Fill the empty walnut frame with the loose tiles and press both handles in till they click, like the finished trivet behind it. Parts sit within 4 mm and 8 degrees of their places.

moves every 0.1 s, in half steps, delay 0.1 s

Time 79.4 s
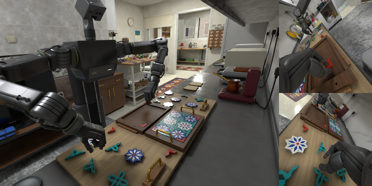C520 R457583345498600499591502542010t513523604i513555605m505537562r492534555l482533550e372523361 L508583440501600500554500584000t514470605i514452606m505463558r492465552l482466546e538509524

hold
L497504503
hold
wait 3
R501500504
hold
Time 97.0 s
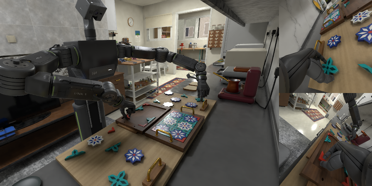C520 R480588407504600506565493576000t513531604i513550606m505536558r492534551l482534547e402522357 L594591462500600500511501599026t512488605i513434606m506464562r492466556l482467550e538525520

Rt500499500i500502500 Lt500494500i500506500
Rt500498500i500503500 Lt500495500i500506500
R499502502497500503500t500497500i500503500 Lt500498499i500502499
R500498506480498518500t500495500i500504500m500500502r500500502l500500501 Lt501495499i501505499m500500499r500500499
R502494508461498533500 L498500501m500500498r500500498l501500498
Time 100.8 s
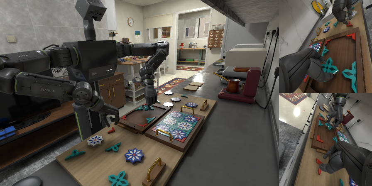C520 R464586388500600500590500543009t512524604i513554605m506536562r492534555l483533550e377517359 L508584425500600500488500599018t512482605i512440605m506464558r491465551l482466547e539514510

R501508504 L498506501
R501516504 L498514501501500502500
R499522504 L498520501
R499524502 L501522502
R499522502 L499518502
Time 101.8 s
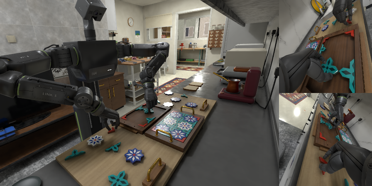C520 R464591388500600500590500543009t512524604i513554605m506536562r492534555l483533550e378519359 L508588424499600500488500599018t512482604i513440605m506464558r491465551l482466547e539517509

hold
R501504502t500502500i500499500 L499504502499498498500t500496500i500504500
R501506502499498502500t500504500i500497500 L501506502499498496500t500499500i500501500
Rt500504500 L501506502497498497500t500501500i500499500
Rt500504500i500497500 Lt500501500
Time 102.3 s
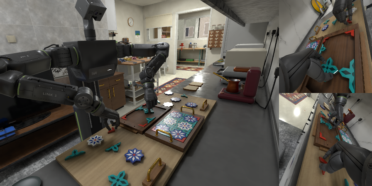C520 R465591388500600500590500543007t513525604i513554605m506536562r492534555l483533550e379518358 L508588424500600500487500599018t513483605i513440606m506464558r491465551l482466547e539517509

Rt500504500i500496500 L499502504t500502500i500498500
Rt500504500 L499500504t500503500i500497500
Rt500504500i500496500 L499494502t500505500i500494500m500500501r500500501
Rt500501500i500499500 L501484504m500500503r500500502l500500501
Rt501503499i501496499m500500498r500500498l500500498 L509468512t500502500
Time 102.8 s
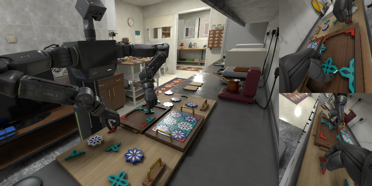C520 R465591388499600500590501544000t513530605i513550605m506536562r492534555l483533550e380518358 L508588425501600499487501599024t512486605i513436606m506464558r491466552l482466547e539518510

R499500502 L523456525i500499500m500500503r500500502l500500501
R499494502t500506499i501495499m500500497r500500497l500500498 L547462545l500500501
R501484504l500500498 L566478563502502499500
R516468512499498498500m500500498 L583490577r500500501l500500501e492464595
R533456524500494500500r499501499l500501499 L593492587500502500500e484464604
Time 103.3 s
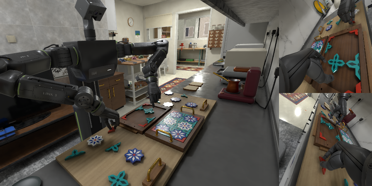C520 R465590388499600500590501544000t513531605i514549606m506537559r492534553l482533548e379518358 L515581431501600499487501599027t512488605i513433606m506464562r491466554l482466548e539512520

R561462544500486500500m500500499l500501499 L598494590501502502500e478478605
R584476559500480500500 L601496591l500501501e472500607
R606486573500476500500 L599500592500504500500e468516599
R619488582500474500500 L599502592500504500500
R624488587500472500500e662492517 L599506594m499500501l501500500
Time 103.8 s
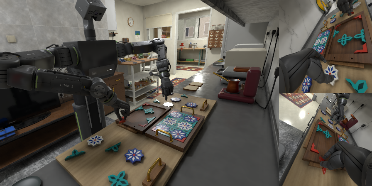C520 R478583397499600499585501553000t512531605i514549606m506537558r491535552l482534546e395516356 L536580450500600499489501599027t512488605i513433606m506464562r491466555l481467550e534509542

R625490589501472498500e660494532 L599510594502504499500l501500500
R627494588501472498500 L597514592
R624500587501472498500 L596516590
R619506580499472498500t501504498 L590518584500502500500
R606512573499476498500 L582520576
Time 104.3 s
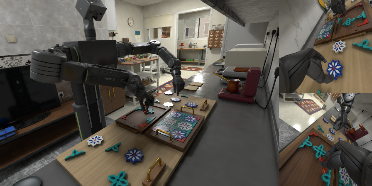C520 R506581415498600500572501570000t512531605i514549606m506537558r491535552l482534546e430516363 L558582470500600499491501600027t512488605i513433606m505464563r491466555l482467550e528513556

R583516557501480498500 L563520560502504499500
R558518540501486498500e560520548 L545518544
R530514521e532512529 L523512523501502498500
Re516504514
L501502502
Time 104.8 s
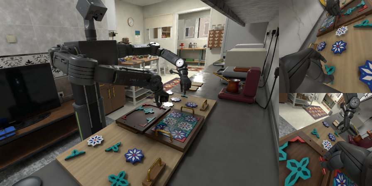C520 R524584427498600500561501579000t513531604i514549606m506537558r491535552l482534546e448522375 L572586482499600500493500600027t512488605i513433606m505464563r491466555l482467550e527516557

R496502499499500498500
R498502499
R498502499499500498500 L498502499t500497500i500503500
R497506497504506493500 L497508497t500495500i500505500
R496512493509510485500 L497514495t500495500i500505500
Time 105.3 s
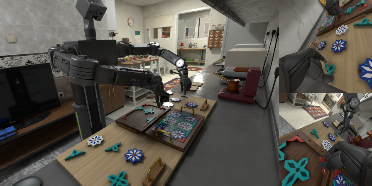C520 R524584427499600500561501579000t513531604i514549606m506537558r491535552l482534546e448523376 L573586483500600500493500600027t512488605i513433606m505464563r491466555l482467550e527516557

R496518493509508487500 L495518495t500499500i500502500
R497520495 L495520497t500496499i500505499m501500499r500500499l500500499
R498518499 L496520499t500498500i500502500m500499500r500501501l500501500
R498514501 L498516501t500497499i500504499r500501500
L498510501t500497500i500504500m500500498r500500499l500500499
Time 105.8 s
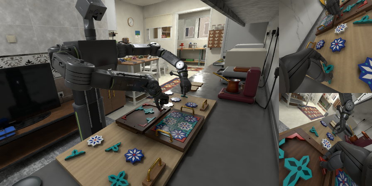C520 R524587426506600504564493576000t513531604i514549606m506537558r491535552l482534546e445526374 L572589482500600500493500600018t512482604i513440605m505464562r491466555l482467549e528517556

Lt500500501i499500500m500500501r500500501l500500501
L498502499t500501500i500498500m500500501r500500501
Lt500501500i500498500
hold
Rt502504499
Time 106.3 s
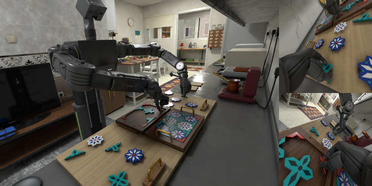C520 R524588427506600504564493576000t513531604i514549606m506537558r491535552l482534546e445527374 L573591482500600500493500600017t512481604i513440605m505463563r492466556l482468550e528517555

hold
R496500499 L496498499
R495500497 L495498497
hold
hold
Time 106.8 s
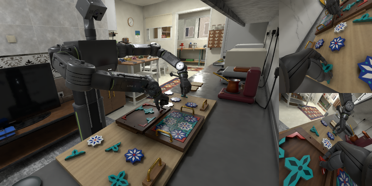C520 R524588427506600504564493576000t514530604i514549606m506537558r491535552l482534546e445527374 L572591482500600500493500600017t512481604i513440605m505463563r492466556l482468551e528517555

hold
hold
R499502502495496495500t500502499i500497499 L498504501t500495500i500504500
R497504503490490494500t499500500i500499500 L499504502
R497504503490490494500t500499500i500501500 L499504502i500504500
Rt500499500i500502500 Lt500496500i500504500
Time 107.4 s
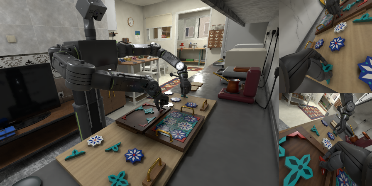C520 R524588427508600502562494578000t514530604i513549606m506537558r491535552l482534546e445526374 L572591482500600500493500600013t513478604i513442605m505463563r492466556l482468551e528517555

R498502501t501498500i500503500 Li500504500
R498500501503500497500t501497500i500503500 Lt500497500i500505500
R495498497523498484500t500495500i500505500m500500502r500500501l500500501 Lt500499500i500502500
R492496494541496468500t499496500i499504500r500499502 Lt500496499i500504499m500500498r500500498l501499498
R494496491545496465500r500499503l500500501 Lm500500497l501500498
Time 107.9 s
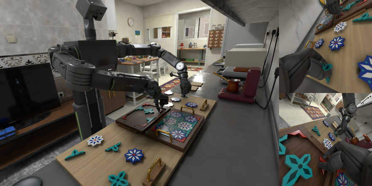C520 R525588427511599503560491580006t514526605i513553606m506537559r491535552l482534547e444528373 L573591482500600500493500600008t513475605i513445606m505463563r492466556l482468551e528517555

R500498494537498469500t499499500m500500502l500500501e451578496 Lt500495499i500506499r500500497l501500498
R513500501522500482500r500500502l500500501 L498494501i501505499m500500497l500500498
R520502507m500500502l500500501 L498486501
R524500512503500497500i500499499 L492472492500504500500r500499499
R521502511 L482464478500508500500
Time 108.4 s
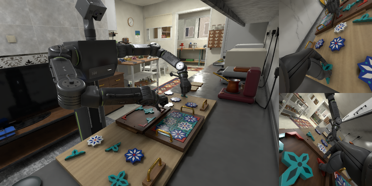C520 R527587427529592526554462575009t513524605i513556606m506536562r491534555l481534548e435542372 L572590482500600500493500600008t512475605i513446606m505463559r492467553l482467547e528517556

R515502510l501500501 L465470460500512500500
R508500508 L452482444500516500500e515486477
R500496506 L441490433501522502500e519488470
R495490503t499499500l500499501 L437488426500524500500e521488463
R492478500 L433486420500526500500e520490458
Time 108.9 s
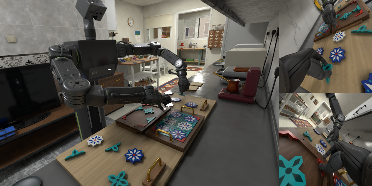C520 R530587429529592527554461575009t513523605i513555605m506536562r491534555l482534549e438543375 L566585473500600500502500600008t512475605i513446606m505463558r492466552l482467547e529515553

R489466497t499500500 L431484419498526501500e520486451
R482466486498502501500 L431486419498526501500
R471472470497502503500 L429488419500526500500
R457482445496506507500 L431490419500526500500
R440488423492508510500e445462457 L431492419500526500500
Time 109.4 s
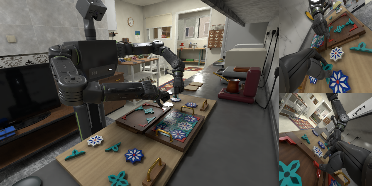C520 R528581428529592525555462575010t512523605i513555605m506536562r491534555l482533550e436538371 L551582456500600500522500598008t512475605i513446606m505463558r492466552l482467547e534513543

R425492404490510511500e423458450 L431496419500526500500
R414492394489512513500e415456452 L429498419500526500500
R411494389489512513500e406462459 L429500419498526501500e513494418
R408498388490512515500e408466466 L429502419498526501500
R410502387490512515500 L431504421498526501500
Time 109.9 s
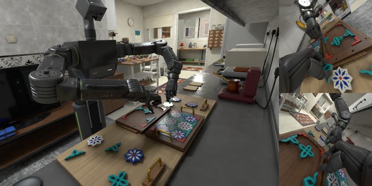C520 R512579407523596517563472572010t512523605i513555605m506537562r491534555l482533550e419531361 L537580438500600500540500591008t512475605i513446606m505463558r492466552l482467547e538512527

R410506385490512517500 L433506420500526500500
R410508385490512517500 L437508426500524500500
R410512385490512517500e421478492 L443510434500522500500e495508421
R410516387490512517500e429480496 L455512448498516501500
R412518387490512517500e434478499 L466512464498512501500
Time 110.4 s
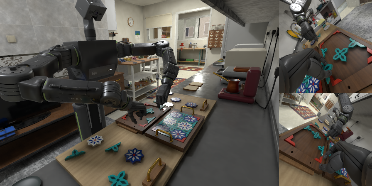C520 R492580382513599508572485568010t512523605i513555605m506537562r491534555l482533550e399526357 L523582421500600501557500582008t512475605i513446606m505463558r492466552l482467547e539514509

R416520394490512515500 L480510480
R425522406491512515500
R441524427493508512500
R457522447494506510500
R476514471 Lt502495499r500500499l500499499
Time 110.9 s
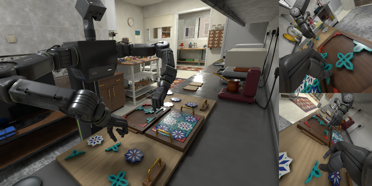C520 R475584360503600502579497562010t512523605i513555605m506537562r491534555l482533550e387524357 L518583416499600500561500579008t512475605i513446606m505463558r492466552l482467547e538515502

hold
hold
R499502502
hold
hold
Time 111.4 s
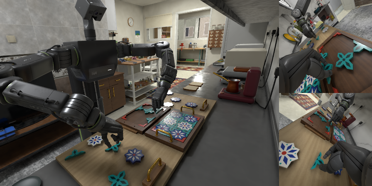C520 R472586356500600500579500561010t512523605i513555605m506537562r491534555l482533550e386524358 L518583416499600500561500579008t514475605i513446606m505463558r492466551l482466546e538515503

hold
R501500504 L501502504t499495499
L502502506
hold
R501502504
hold
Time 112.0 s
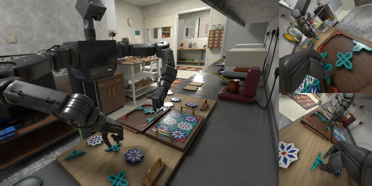C520 R472586356500600500580500561010t512523605i513555605m506537562r491534555l482533550e386524358 L519583416499600500561500579008t513475605i513446606m505463558r492466551l482466546e538515503

hold
hold
R501506502t501495500i500506501 L500508500497498497500
R502514501 L498514501494498493500
R502520501t500496500 L498520501
R501522502 L499522502497498497500
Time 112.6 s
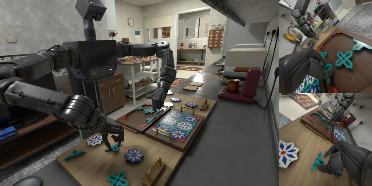C520 R472587356500600500580500561016t513519605i513560606m506537562r491534555l482533550e386524358 L519585416502600498561500580008t513475605i513446606m505463558r492466551l482466546e538515503

R501518502 L499520502
R499516502 L499516502
L499510502
hold
hold
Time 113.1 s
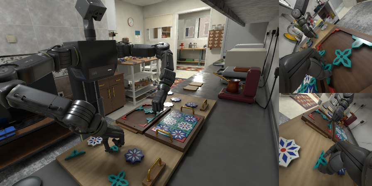C520 R472591356500600500579500561017t513518605i513560606m506537562r491534555l482533550e387526358 L519588416502600498560501580008t513475605i513446606m505463558r492466551l482466546e538517503

hold
R501502502t500506500i500493500 L499502502t501497499i500502499
R501504502500498500500 L499504502t501500500i500501500
Rt500506500i500492500 Lt500501500i500499500
Rt500505500i501492500 Lt500502500i500498500
Rt500501499i500496499 L499502502t499502500i500498500
Rt500505499i501494498m500500499r500500499l501500499 L499500502t500503500i500497500
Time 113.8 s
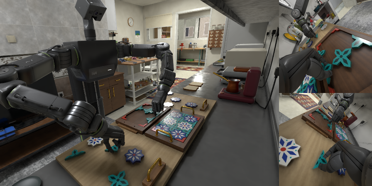C520 R473591356500600500579500561008t513524605i513553607m506537562r491534555l482533550e388526358 L519588416502600497560501580010t513477605i513445606m505463558r492466551l482466546e538517503

Rm500500497r500500498l501500498 L499494502t500505500i500495500m500500502r500500502l500500501
R499500502t501508498i501494498r500500497 L499484504
R499492502t501507499m500500497l500500498 L499472513502494499500r500501502l500500501
R499484504 L500464525502488499500t500501500m500500502r500500502l500500501e504460522
R503472518 L503470543500476500500l500500501e504450538
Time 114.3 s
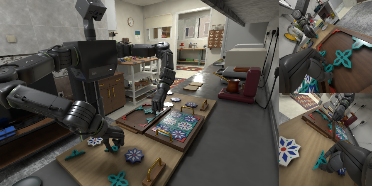C520 R472591356500600500579500561008t513524605i513552606m506537559r491534553l482533548e387526358 L519586416503600498559500580018t513482605i513440606m505463560r492466553l482466547e538516503

R506466538500496500500i501493499r500501499l500501499 L503484559500468500500m500500502r500500502l500500501e503448551
R514470567500492500500 L505494573501458502500l500500501e500452564
R520474592500488500500 L505494581501454502500e498462579
R524480616500486500500 L504498586501450504500l501501502e497488590
R526480630500486500500 L503500588501450504500e493506599
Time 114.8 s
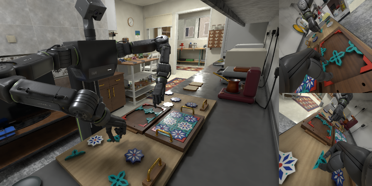C520 R474585365500600500577500564008t513524605i513552606m506537558r492534552l482534547e387524357 L520582429503600499538500593018t513482605i513439606m505463562r492466555l481466549e538505515

R528484635500486500500 L503504588501450504500e488522604
R528490637500484500500e557494495 L504506586501450502500e483528600
R528494637500484500500 L506508583501450502500e477530601
R526498636502484499500 L506512583500450500500e472530596
R524504628502486499500 L505514579501452502500e469528585
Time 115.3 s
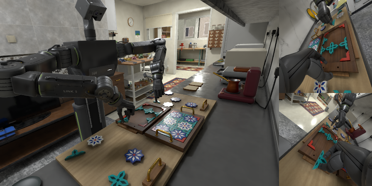C520 R481581393500600499569501572008t513524605i513552606m506537558r492534552l482534547e397522357 L521582447501600500501500600018t513482605i513439606m505463562r492466556l482467550e536510538

R522508616502486499500 L502516572501456502500e470522574
R518514590502490499500 L500516556501466502500
R512516567500492500500 L499516542500476500500
R506512538 L498512523
hold
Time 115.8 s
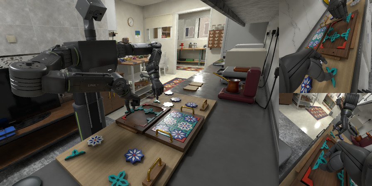C520 R486583417499600500562501578008t513524605i513552606m506537558r492534552l482534547e412524358 L522585462500600499471501596018t513482605i513439606m505463562r492466556l482467550e529515553

hold
hold
hold
hold
R498502499 L498502499
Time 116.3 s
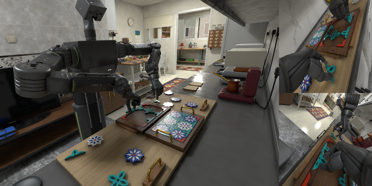C520 R486584419500600500561501579008t513524605i513552606m506537558r492534552l482534547e414525359 L522585463500600500469500595018t513482605i513439606m505463562r492466556l482467550e529516555

hold
hold
hold
R498506501502500501500 L496510499500498500500
R501512502505500503500 L494516500
R502518501 L494522500
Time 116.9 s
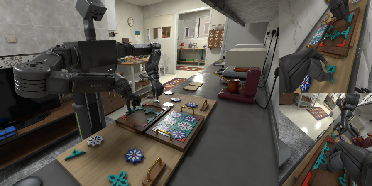C520 R486584418499600500561500579008t513524605i513552606m506537558r492534552l482534547e414525359 L522586463500600500469500595018t513482605i513439606m505463562r492466556l482467550e529516554

R500520500 L496524499
R498518501 L498522501502500499500
R498516501 L498518501
hold
hold
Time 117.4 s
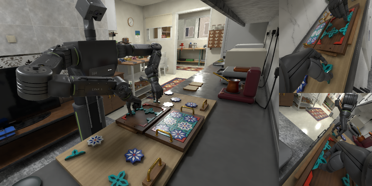C520 R487588419498600502561500579008t513524605i513552606m506537558r492534552l482534547e414527359 L522590463500600500469500595018t513482605i513439606m505463562r492466556l482467550e530518552

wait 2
R496504501t500503499i500497499 L498504501498500501500t500494500i500506500
Rt499500500i500499500 L498506501
Rt500499500i500501500 Lt500494500i500506500
R499502502t500498500i500502500 L498504501t500495500i500507500
Rt501498500i500502500 Lt500495500i500506500
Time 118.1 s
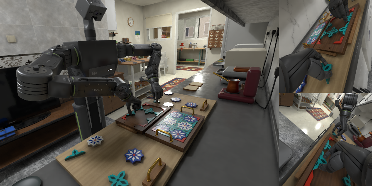C520 R486588419498600502561500579010t512523605i513553607m506537558r492534552l482534547e414528359 L522591463500600500469500595010t513477605i513445606m505463562r492466556l482467550e530518552

Rt501497500i500503500 Lt500498499i500504499
R498494501t500493499i500508499m500500502r500500501l500500501 Lt500495498i500505498m500500499r500500498l500500499
R495484497500502500500t500496499i500507499r500500502 Lm500500497l500500498
R486468485500504500500t500499499i500504499l500500501 Lr500500497
R473458470500506500500t500501500m499500502r500500502l500500501 Lm500500497l500500498
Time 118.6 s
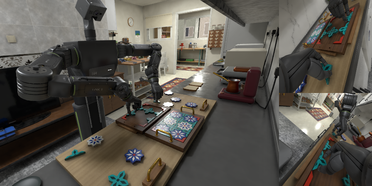C520 R487587419498600502562500579019t513517605i513560606m506537560r492534553l482534547e414527359 L522591463500600500469500595008t513476604i513447606m505463561r492466554l482467549e530518552

R454462444499510498500l500500501 L496494493500496500500
R438476421498514499500i500499500m500500502e397472486 L494486485500490500500
R420488401498518501500m500500501r500500501e376476493 L492472471500482500500t500496499m500500499r500499499l500499499
R411494389500520500500l500500501e362474503 L489466459499476498500
R407496382500520500500 L489468451499470498500
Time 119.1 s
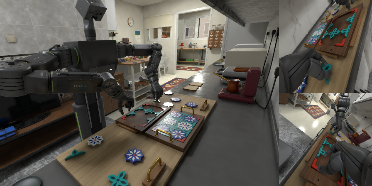C520 R477580406499600501568500573018t513518605i513561605m505536562r492534555l481534549e397522357 L521589461499600500464500593008t513476604i513447606m505463558r492466552l482467547e531518550

R406500380500522500500 L488476445500466500500
R406504380498522501500l501499501 L487486441500464500500
R406508380498522501500 L487494441500464500500
R404514379498522501500 L487498441500462500500
R405518382498520501500 L487498443500464500500e515500399
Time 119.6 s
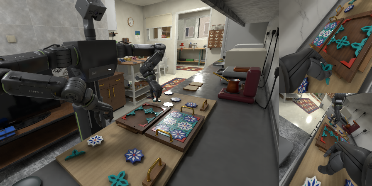C520 R457580380500600501579499561018t513518605i513560605m505536562r492534555l482533550e368519362 L519584449500600500442500582008t512476604i513447606m505463558r492466552l482466547e537519534

R411520389498520501500 L486498446500466500500e511488400
R421522399498518501500 L487498452499470498500e506478407
R438524421498514501500 L492502463499476498500e501480425
R454522444498510501500 L495504474499482498500e497486443
R473514470 L496504486e498490468
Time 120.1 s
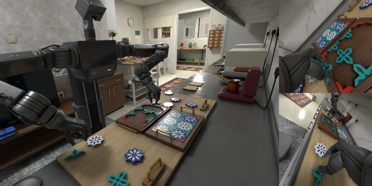C520 R438584356501600501587499549018t513518605i513560605m505536562r492534555l482533550e355517369 L516583437500600500424500565008t512476604i513447606m505463558r492466552l482466547e539518513

R489508489 Le500490485
hold
hold
hold
hold
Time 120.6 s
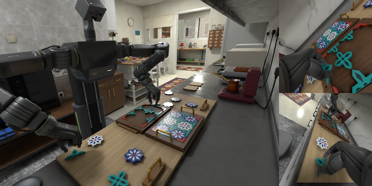C520 R435586352500600500588500547018t513518605i513560605m505536562r492534555l482533550e354517370 L516584435500600500421500562008t512476604i513447606m505463558r492466552l482466547e539516509

hold
R501500504 L501502504
R502500506 L503502505
hold
hold
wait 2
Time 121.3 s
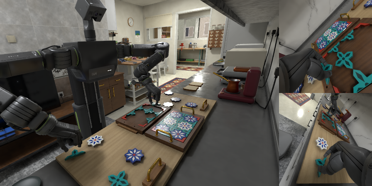C520 R435586353500600500588500547018t513518605i513560605m505536562r492534555l482533550e354517370 L516584435500600500421500562008t512476604i513447606m505463558r492466552l482466547e539516510

R501508502 L498508501499498498500
R502516501 L498514499501496496500e499492480
R502522501500502500500 L498518499e498488476
R501524502 L500520500e499484482
R499520502 L499518502e499486488
R499516502 L499516504e500484492
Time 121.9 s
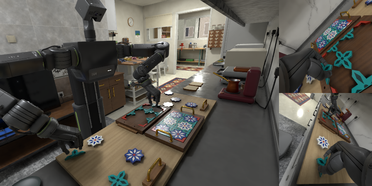C520 R436589352500600500588500547018t513518605i513560605m505536562r492534555l482533550e355518369 L516586435502600500420501560008t512476604i513447606m505463558r492466552l482466547e538516506

hold
hold
hold
hold
R501504504499498502500t500505500i500495500 L499504502t500498499i500502499
L501506502t500499500i500501500
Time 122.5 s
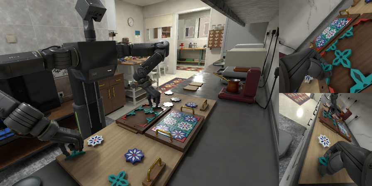C520 R436591352500600500588500547018t513518605i513560605m505536562r492534555l482533550e355518369 L516588435502600500420501560008t512476604i513447606m505463558r492466552l482466547e538514505

Rt500505500i500495500 L501506502t500501500i500499500
Rt500505500i500495500 Lt500502500i500498500
R499502502t500504500i500495500 L499502502t500502500i500497500
Rt500504500i500495500 L499500502t500503500i500497500
Rt500503499i500495499l500500499 L499494502t500508500i500491500m500500502r500500502l500500501e499484498
